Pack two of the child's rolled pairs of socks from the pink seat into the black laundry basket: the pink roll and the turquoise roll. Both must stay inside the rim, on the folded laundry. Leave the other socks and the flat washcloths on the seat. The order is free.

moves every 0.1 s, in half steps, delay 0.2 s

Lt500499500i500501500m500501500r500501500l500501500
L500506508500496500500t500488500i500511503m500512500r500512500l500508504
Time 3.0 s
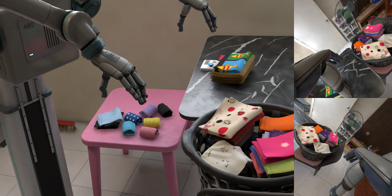C529 R472644517500600500595500469093t515490622i521603619m504605623r487605619l472601598e372554515 L531643627500600500405500532093t515510622i521397619m504395623r487394619l472398598e450549597

L499514521500490500500r500512500
L496526536500482500500t500489500m500511500r500511500
L496534550500476500500i500506502r500503500l500505502
L495542563500472500500t500496500m500504500r500504500
L493548572500468500500t500498500i500505501m500501500
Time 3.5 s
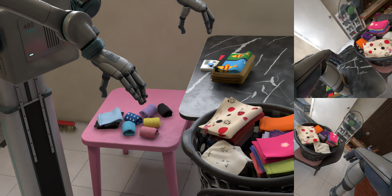C529 R472644517500600500595500469093t515490622i521603619m504605623r487605619l472601598e372554515 L531648634500600500402500520074t515497622i521408622m504408623r488408620l472407603e454550598

L488554577500466500500t500490500i500507501m500502500
L486556578502466500500t500498500i500502500
L482560579502466500500t500491500i500504501m500504500
L476562578502466500500t500504500i500496500m500501500l501503501
L471564575500466500500m500499500
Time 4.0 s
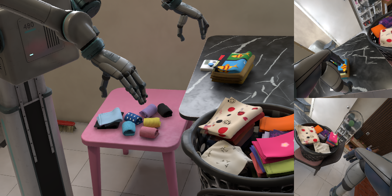C529 R472644517500600500595500469093t515490622i521603619m504605623r487605619l472601598e372554515 L528663655500600500401500489062t515490622i521415623m504411623r488410620l472409603e471555604

L466564572500466500500
L459566566502468500500m500499500
L451572559502466500500
L446576548502466500500
L445580536500468500500
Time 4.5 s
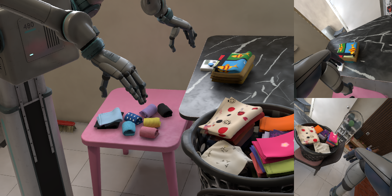C529 R472644517500600500595500469093t515490622i521603619m504605623r487605619l472601598e372554515 L518681674500600500409500459068t515494622i521411623m504411623r488410620l473412604e490569611

L442584525500470500500
L440586517500470500500
L440586509502470501500e536584520
L440584500502472501500e529580518
L439586494500474500500e525580525
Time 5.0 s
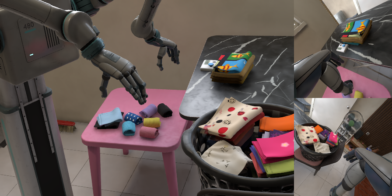C529 R472643517500600500595500469093t515490622i521603619m504605623r487605619l472601598e372554515 L502704680500600500424500435068t515494622i521411623m504411623r488410620l473412604e503590619

L441584494500474500500
L440584492500474500500
L442588490500476500500
L444588489500476500500
L446590489500476500500
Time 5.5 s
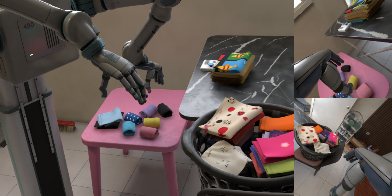C529 R472644517500600500595500469093t515490622i521603619m504605623r487605619l472601598e372554515 L486727679500600500442500418068t515494622i521411623m504411623r488410620l473412604e507612628

L452588489500480502500
L465582492499484502500
L478570493498490500500
L491552496
L498532499
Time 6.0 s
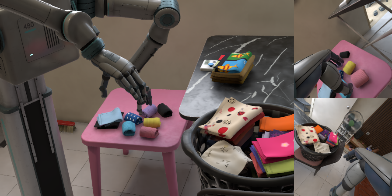C529 R472644517500600500595500469093t515490622i521603619m504605623r487605619l472601598e372554515 L475750677501600500457500410068t515494622i521411623m504411623r488410620l473412604e504632636

L500514500
hold
hold
L506512501
L513528501
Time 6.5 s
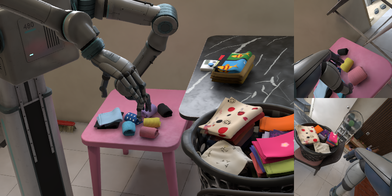C529 R472644517500600500595500469093t515490622i521603619m504605623r487605619l472601598e372554515 L475754677500600500457500410068t515494622i521411623m504411623r488410620l473412604e503636636

L517548502
L517564502500500502500
L513566501
L506558501
L500550500
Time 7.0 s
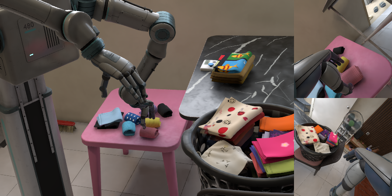C529 R472644517500600500595500469093t515490622i521603619m504605623r487605619l472601598e372554515 L478767677500600500457500410068t515494622i521411623m504411623r488410620l473412604e499645635

L498540499
L500528498
L500518500
L502510500
L500502500
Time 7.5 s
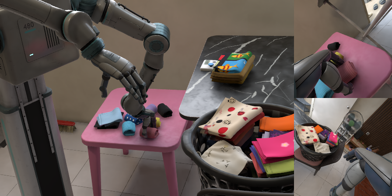C529 R472644517500600500595500469093t515490622i521603619m504605623r487605619l472601598e372554515 L478777677500600500457500409068t515494622i521411623m504411623r488410620l473412604e495653634

hold
hold
L502500501t500493500i500506500m500506500r500505500l499499500
L503500503t500487500i500512500m500512500r500511500l500505502
L501500506i500511500m500512500r500511500
L502500508i500511500m500512500r500511500l500509502
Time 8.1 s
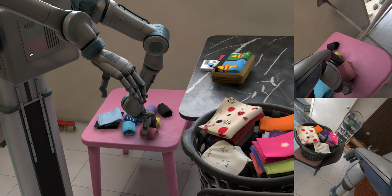C529 R472644517500600500595500469093t515490622i521603619m504605623r487605619l472601598e372554515 L479778677500600500457500409056t515488622i521417623m504416623r488415620l472413605e494653634

L504500507t500496500i500505500m500506500r500505500l500511502
L504500507t500497500i500505500m500506500r500506500l500510502
L504500507t500495500i500504500r500505500
L504500507t500500499i500504500r500508500l500507500
L502500508t502482495i499514498m500509498r500510500l500509500
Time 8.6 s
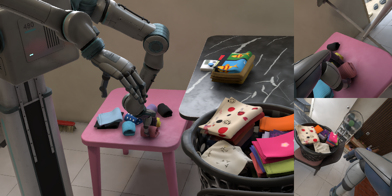C529 R472644517500600500595500469093t515490622i521603619m504605623r487605619l472601598e372554515 L480777679500600500457500409036t515480623i521428623m504429623r488428620l473427608e494653635

L502500508t503470489i499521495m500513496r500509500l500508500
L503500505t502477492i499516496m500510497l500505500
L503498503t501490497i500509498m500506499r500505500l500505500
L500486502t500495499i500507499m500504500
L500470500t500498499i500505499m500503500r500504499l500503500
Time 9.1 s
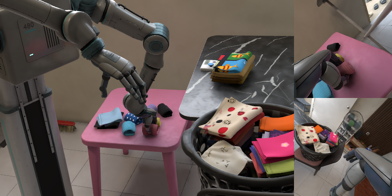C529 R472644517500600500595500469093t515490622i521603619m504605623r487605619l472601598e372554515 L480777681500600500457500410016t516469620i520438622m504437622r488439620l473437608e494653636

L500450500t499498500i500505499m500503500r500504499l500503500
L500438500t499498500i500504499l500503500
L498432500t499499500
L498434500t499499500i500502500m500501500r500502500
L500446500t499499500
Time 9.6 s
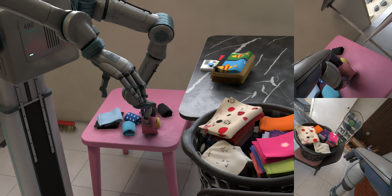C529 R472644517500600500595500469093t515490622i521603619m504605623r487605619l472601598e372554515 L480764681500600500457500410019t516473621i521438622m504439622r487443619l473442608e501641638

L500462500t499499500
L500480500l500501500
Lm500502500r500502500
L500500500
hold
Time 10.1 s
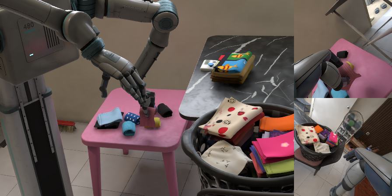C529 R472644517500600500595500469093t515490622i521603619m504605623r487605619l472601598e372554515 L480755681500600500457500410021t516475622i521439623m504440623r487444620l473443607e503634639

Ll500501500
L501494496
L501478487
L501462471500504500500i501502500
L499454447500508500500
